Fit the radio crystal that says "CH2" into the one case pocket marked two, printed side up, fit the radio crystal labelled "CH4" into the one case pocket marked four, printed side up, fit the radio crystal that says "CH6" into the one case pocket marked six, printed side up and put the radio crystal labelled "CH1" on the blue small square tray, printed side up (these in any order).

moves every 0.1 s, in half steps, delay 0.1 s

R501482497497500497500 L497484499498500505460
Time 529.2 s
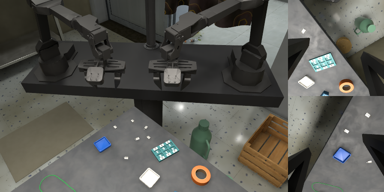C543 R461629398499600501599501487066 L519629392501600501599499486066

R489478510496500495500 L487490488499510509460
R468468530493500492500 L470498470499528515464
R435464563 L445510445500552523500
R404460594490498489500 L417522421498574535500
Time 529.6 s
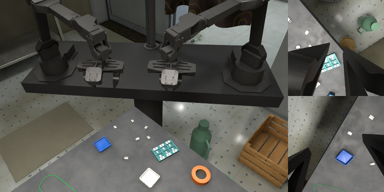C543 R457629402499600501599501487066 L515631390497600502596504471018

R391470605492498490500 L399532406494588543500
R395480599494500489500 L391540401489594546500
R417486578 L387544398481594549500
R441490555 L387546396473592550500
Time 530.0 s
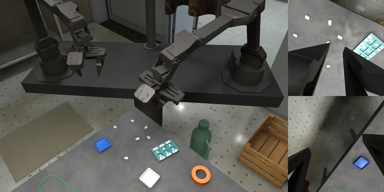C543 R441627418502600499599497487066 L500640375477597506563520425018

R465490534 L386550394465590551500
R483490517 L384556395457586551500
L394560404455576548500
L411556417457562541500
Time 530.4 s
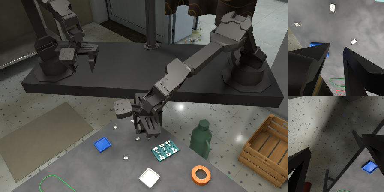C543 R436628422503600499599497487066 L483652360456589505511511401018

L434544439468542530500
L456528458478522521500
L472518476488510513500
L485512488494502508500
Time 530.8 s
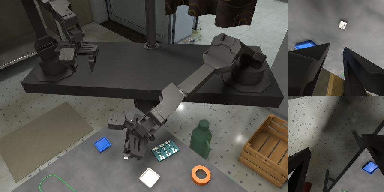C543 R436628423503600499599497487066 L475663353447585503491498400018

L493504492498500505500
hold
hold
hold
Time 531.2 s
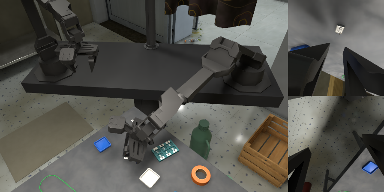C543 R436628423503600499599497487066 L475665352446584503491498400018

L496486495
L497496497497502503500
L497508499498502501500
L496516501
L496520501
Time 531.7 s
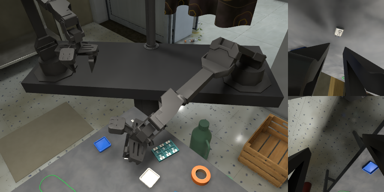C543 R436628423503600499599497487066 L475668353447585504490498401018

L494512500499500503500
L494508500
L494502502
hold
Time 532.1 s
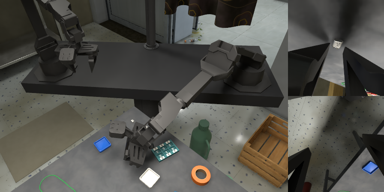C543 R436628423503600499599497487066 L475671353447585503490498401018

L494490500
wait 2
L494484500499500503497
L494480500499500503494
hold
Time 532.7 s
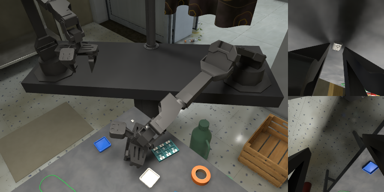C543 R436628423503600499599497487066 L475671352447585503490498400013

L492480501499502503497
hold
L492478501499502503497
hold
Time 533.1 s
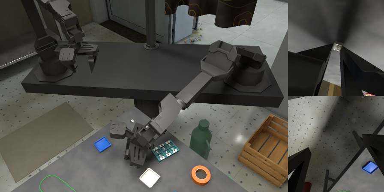C543 R436628423503600499599497487066 L475671353447585504490499401010

hold
hold
L487450494496500506500
L481422494494498508500
L462398505493488509500
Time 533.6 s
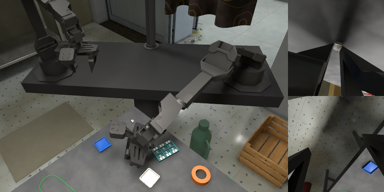C543 R436628423503600499599497487066 L475671353448585505490500400010

L438378518489472510500
L404370540486456515500
L379382560487446522500
L379428571488448526500
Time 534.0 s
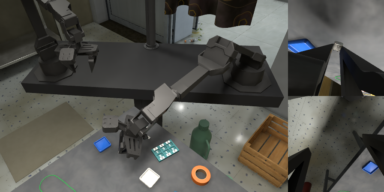C543 R436628423503600499599497487066 L466663357447585492515499401010

L394470567492456524500
L428490543492470520500
L462508518496482512500
L485516499496492506500
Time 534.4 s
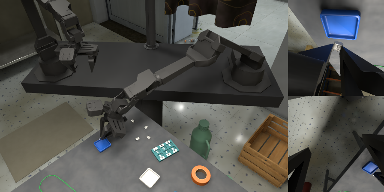C543 R436628423503600499599497487066 L452663368442579479534500406010

L495510491495498504500
L497502492
hold
hold
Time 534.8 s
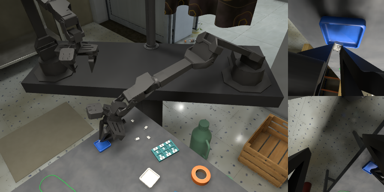C543 R436628423503600499599497487066 L452666367442578477535499406010

hold
L499498498499498503500
L502508499500498500500
L502512499498498501500
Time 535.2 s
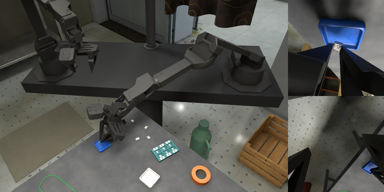C543 R436628423503600499599497487066 L452667367443579477536499407010

L500508500
L497500499497500503500
L496496499
hold
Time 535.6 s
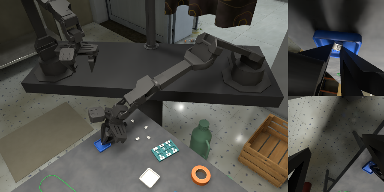C543 R436628423503600499599497487066 L453670367443579476536498407010

L496492501497500503506
hold
hold
hold
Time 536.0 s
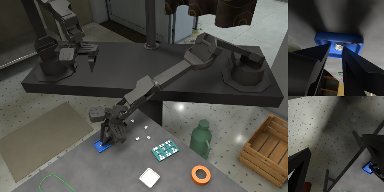C543 R436628423503600499599497487066 L452670367442578475536497407015

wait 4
L495454498498500505500
L490418497496504508500
L496396512493522498500
L504380528492544488503
L512394545494568483500
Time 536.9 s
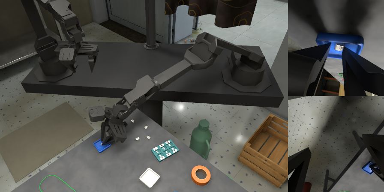C543 R436628423503600499599497487066 L454669369444580479529496405016

L521424558500586481500
L525448565504598486500
L527458563507600495500
L525480557510592503500
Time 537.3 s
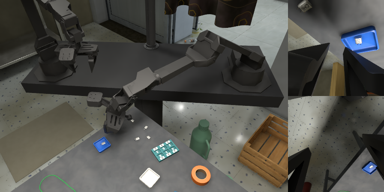C543 R436628423503600499599497487066 L458662379452587505478494403019

L521492548509578507500
L515500535508554510500
L508506523505534509500
L500508511
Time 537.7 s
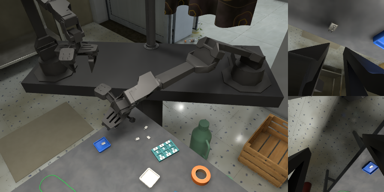C543 R436628423503600499599497487066 L462664387458586529439497421019

L498512505
hold
hold
L497490497
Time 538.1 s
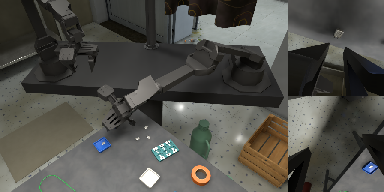C543 R436628423503600499599497487066 L462667389459585532436498423019

hold
L497490497
L495500498501496502500
L496508499503492501500
L496514499
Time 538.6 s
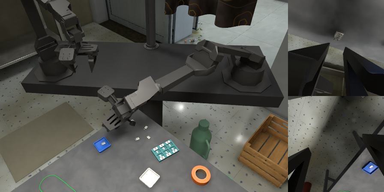C543 R436628423503600499599497487066 L462668389459585532436498423019

L496512501
L496504501
L496496499
hold
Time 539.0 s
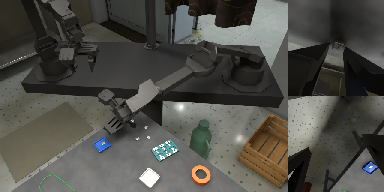C543 R436628423503600499599497487066 L462672389459585532438499421019

hold
L496484499499502503496
L494482500499500503493
L494480500
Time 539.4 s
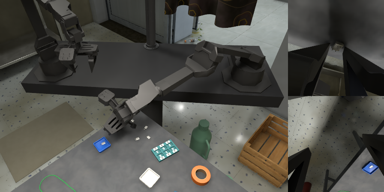C543 R436628423503600499599497487066 L462672389459585532438499421012

L494480500499500503497
hold
L494480500499500504497
hold
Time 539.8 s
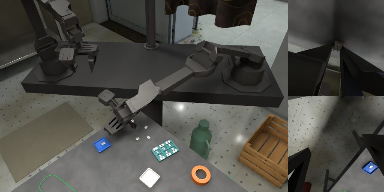C543 R436628423503600499599497487066 L463672389459585532438500421010

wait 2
L491452499496502506500
L491424493496498506500
L512406474496480499500
L537392449494458496500
L567394421492436488500
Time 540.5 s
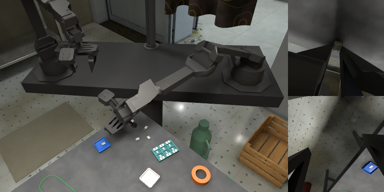C543 R436628423503600499599497487066 L464669388460587531442503418010

L595412396492418484500
L612432386491408480500
L619440388490406482500
L620448389486408486500
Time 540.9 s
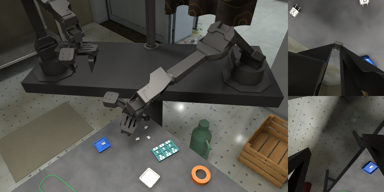C543 R436628423503600499599497487066 L480662374463592511486506401010

L617454393486414490500
L605464401485424495500
L591476415487438498500
L564496441489458500500
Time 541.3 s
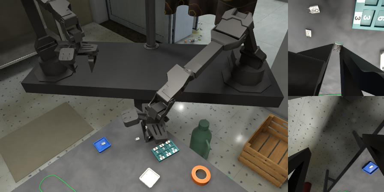C543 R436628423503600499599497487066 L499661358472596491535502406010

L539514467493476498500
L517514483
L506510494
L501508496
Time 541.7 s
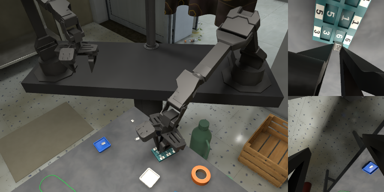C543 R436628423503600499599497487066 L506665353476596485548498412010

hold
hold
hold
L499500496498502501500
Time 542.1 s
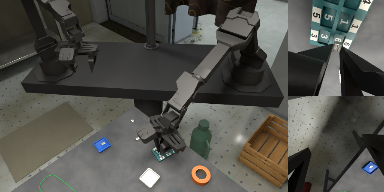C543 R436628423503600499599497487066 L506667353476596485548498413010

L497506497496504501500
L497508497
L495506498
L495502498
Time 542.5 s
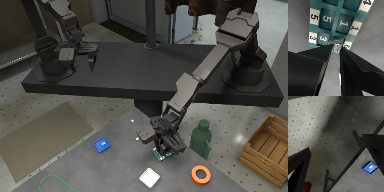C543 R436628423503600499599497487066 L506669353476596484547497412010

L495500498499502503500
hold
hold
hold
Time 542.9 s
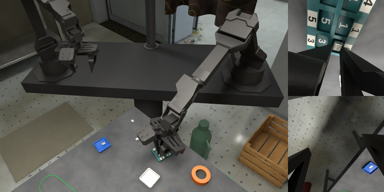C543 R436628423503600499599497487066 L506670353475596484547497412010

L496490499499500503506
L495486498
hold
hold
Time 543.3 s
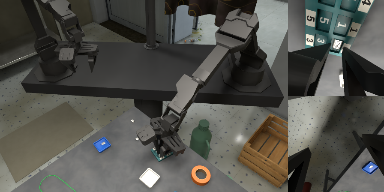C543 R436628423503600499599497487066 L506670352475596484547498412016

hold
L492458494495500504500
L487432494494504506500
L481412507495524504500
L471400521498550505503
L465416538503576503500
L464444553510592505500
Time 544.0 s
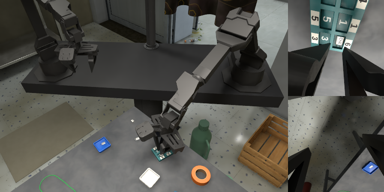C543 R436628423503600499599497487066 L505665355475596490531498405019

L462460560512600509500
L463474562512602515500
L462482560510602522500
L463484558510598528500
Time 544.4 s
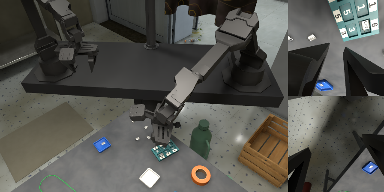C543 R436628423503600499599497487066 L501661365473596512473505404019

L466492553509588531500
L469500545507572531500
L475508532505550526500
L481512519504532518500
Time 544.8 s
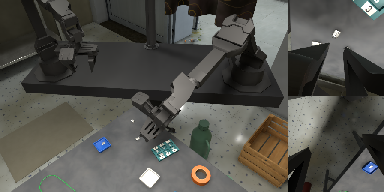C543 R436628423503600499599497487066 L497663374470590532429501429019

L486512509501516510500
L490508501
L490500497
hold
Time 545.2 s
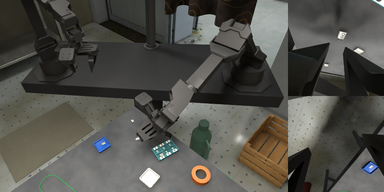C543 R436628423503600499599497487066 L497667376470588536422500437019

L490490497
hold
L490490497
L492498494
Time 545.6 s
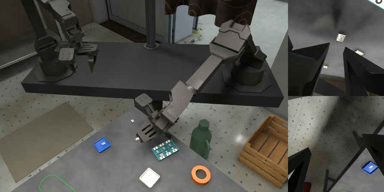C543 R436628423503600499599497487066 L497668376470588536422500437019

L491508493
L492512494497498503500
L492510494
hold
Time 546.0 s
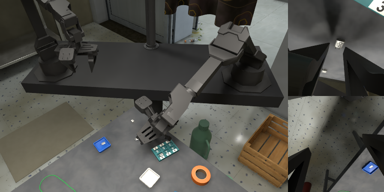C543 R436628423503600499599497487066 L496671375470588536423499436019

hold
hold
hold
L496488501499500503496
L496482501499502503493
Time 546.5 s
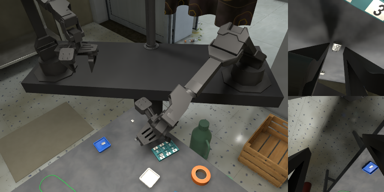C543 R436628423503600499599497487066 L496672375469588535423499436019

hold
L494480500499502503496
hold
L493480498497500503497
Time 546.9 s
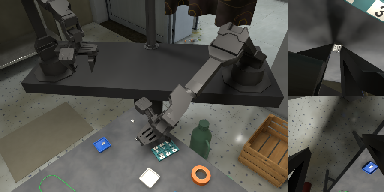C543 R436628423503600499599497487066 L497672375470588536423500436010

hold
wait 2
L492456494496500506500
L493432492493498505500
L502414489492478496500
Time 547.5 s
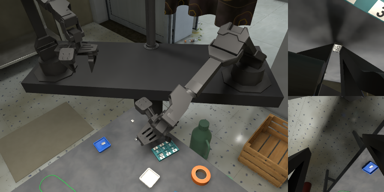C543 R436628423503600499599497487066 L497671375470588536423500436010

L510404481492454488500
L524410477489430481500
L530424472488414477500
L535438468484406478500
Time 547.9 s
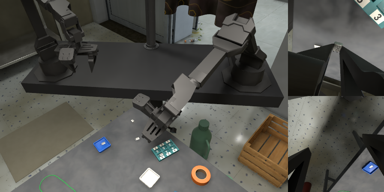C543 R436628423503600499599497487066 L501663372472593524451508413010

L539448467483402481500
L543454466481400488500
L545460465481400494500
L541466466480410503500
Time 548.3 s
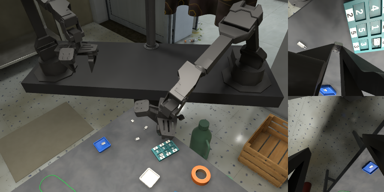C543 R436628423503600499599497487066 L509660368477597502509504401010

L534478471483426506500
L525500481487448505500
L518518490492468503500
L511520494
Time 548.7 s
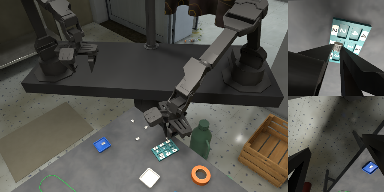C543 R436628423503600499599497487066 L515663364479597489544499410010

L503516497494496502500
hold
L499504498
L497498499
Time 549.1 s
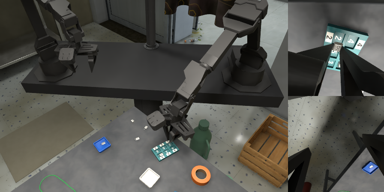C543 R436628423503600499599497487066 L515666364479597487546498411010

hold
hold
L497502499
L500508500
L500512500
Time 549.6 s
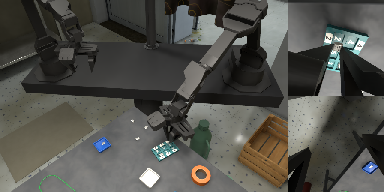C543 R436628423503600499599497487066 L515667364479597487546498411010

L499512498
L497508499
L499506498
hold
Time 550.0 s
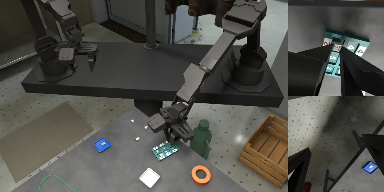C543 R436628423503600499599497487066 L516669364479597487546498411010

hold
hold
L497490499498500501506
L497486499499500503500
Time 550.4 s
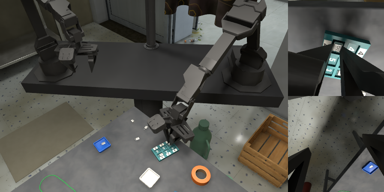C543 R436628423503600499599497487066 L516670364479597486546497411014

hold
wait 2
L492460496496502506500
L486440496494504506500
L467434514496524499500
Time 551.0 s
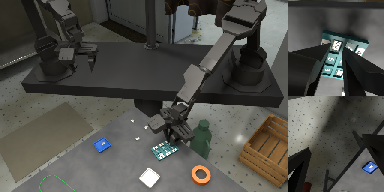C543 R436628423503600499599497487066 L516669364480597487546498411016

L443436537496548495503
L416440562495576491500
L399448580494592489500
L394462589496600489500
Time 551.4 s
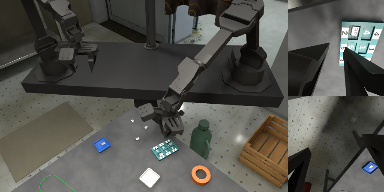C543 R436628423503600499599497487066 L507663372482598493511495401019

L394470589498602488500
L394480584499602490500
L397488581499600492500
L405496574500590494500
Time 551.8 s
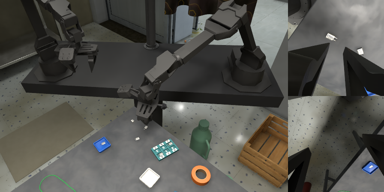C543 R436628423503600499599497487066 L491662387488599501453496412019

L418500563501576496500
L440504545502554499500
L460506525501534502500
L478510510501516502500
